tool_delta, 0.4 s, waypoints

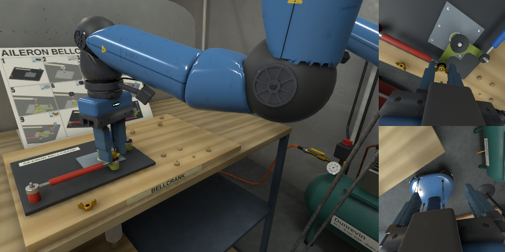R 386 177 706, 0 100 0, 94 0 35, 94. L -159 232 430, 0 100 0, 49 0 87, 29. Camera 308, 1 37 93, 100 -2 0

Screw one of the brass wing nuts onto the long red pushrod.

R500500500 L500501501500500610471
